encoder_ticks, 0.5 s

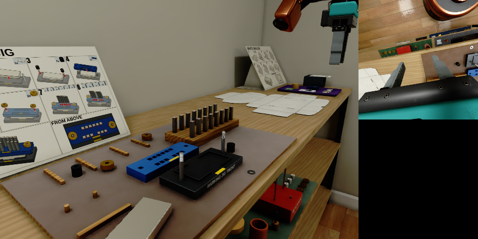R joints 56 -4 92 0 93 -56, 367 -455 230, 0 0 -100, 0 100 0, 66. Camera 288 272 258, 60 -75 -28, -79 -62 -1
2686,1999,3093,2047,3101,1413,66

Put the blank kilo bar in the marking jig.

2545,1912,3190,2041,3088,1725,66
